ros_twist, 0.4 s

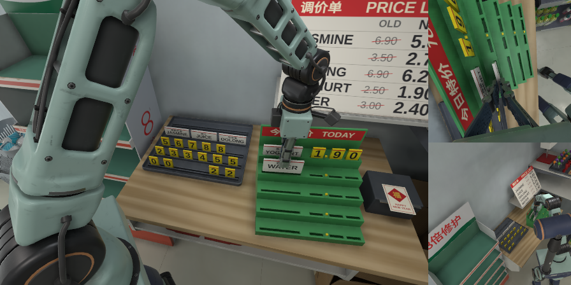R 531 50 175, 1 0 -100, -64 -77 0, 5. Base. Camera 155 -230 658, 36 64 -68, 85 -53 -5

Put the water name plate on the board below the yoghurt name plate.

twist: {linear: {x: 0.000, y: 0.000, z: -0.016}, angular: {x: 0.00, y: 0.00, z: 0.00}}
gripper: {position: 0.000}
cmd_vel: {linear: {x: 0.000, y: 0.000}, angular: {z: 0.000}}
